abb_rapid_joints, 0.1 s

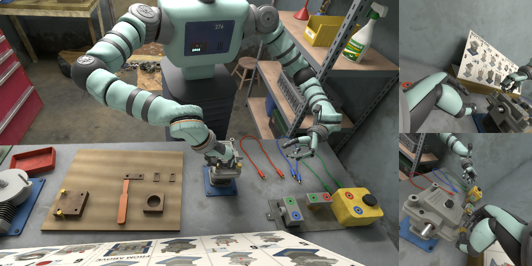R joints 78 53 -69 88 116 -61 -7, 548 -104 162, -1 -1 -100, 36 93 -1, 3, tips 14 28 91, 15 49 92, 6 37 62. L joints 33 43 -24 85 131 -50 24, 542 135 157, -20 -95 -26, -98 21 0, 12, tips 13 -22 104, 13 -56 105, 5 -37 62. Torso joints 259. Base. Camera 871 -292 678, -65 24 -72, 29 96 6
T_ROB_R: MoveAbsJ [77.9,53.4,-69.2,88.0,116.0,-60.5,-7.4], vmax, fine, tool0;
T_ROB_R: g_MoveTo 2.8;
T_ROB_R: Set_thumb [14.2,27.6,90.8];
T_ROB_R: Set_index [15.4,49.3,92.3];
T_ROB_R: Set_middle [5.5,36.7,62.3];
T_ROB_L: MoveAbsJ [33.4,43.4,-24.4,85.2,130.5,-50.2,23.6], vmax, fine, tool0;
T_ROB_L: g_MoveTo 11.6;
T_ROB_L: Set_thumb [12.7,-22.3,104.2];
T_ROB_L: Set_index [12.9,-56.4,105.3];
T_ROB_L: Set_middle [5.5,-36.6,62.4];
Set_torso [259.1];
Set_base [0.0,0.0,0.0];

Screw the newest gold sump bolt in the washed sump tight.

T_ROB_R: MoveAbsJ [82.2,57.1,-77.3,99.3,88.8,-53.2,37.5], vmax, fine, tool0;
T_ROB_R: g_MoveTo 0.0;
T_ROB_R: Set_thumb [15.2,32.6,86.7];
T_ROB_R: Set_index [16.4,42.9,87.7];
T_ROB_R: Set_middle [5.5,36.7,59.8];
T_ROB_L: MoveAbsJ [33.5,43.3,-24.5,85.0,130.5,-50.3,23.6], vmax, fine, tool0;
T_ROB_L: g_MoveTo 11.9;
T_ROB_L: Set_thumb [12.9,-22.4,104.4];
T_ROB_L: Set_index [12.5,-56.0,105.1];
T_ROB_L: Set_middle [5.4,-36.6,62.6];
